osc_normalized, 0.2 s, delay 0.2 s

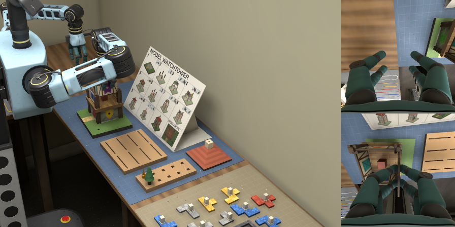R 370 37 191, 0 -2 -100, 6 -100 2, 0, tips 19 -5 131, 19 8 130, -19 7 131, -19 -6 130. L 329 319 190, 0 0 -100, 5 -100 0, 50, tips 19 33 131, 19 -33 131, -19 -33 131, -19 33 131. Base. Camera -178 -1845 1305, 34 77 -54, 91 -41 0

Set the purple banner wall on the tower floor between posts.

[-0.002, -0.001, -0.135, 0.000, 0.000, 0.000, 1.00, 0.000, 0.000, 0.000, 0.000, 0.000, 0.000, 0.000, 0.000, 0.000, 0.000, 0.000, 0.000, 0.000, 0.000, 0.000, 0.000, 0.000, 0.000, 0.10, 0.000, 0.000, 0.000, 0.000, 0.000, 0.000, 0.000, 0.000, 0.000, 0.000, 0.000, 0.000, 0.000, 0.000, 0.000]
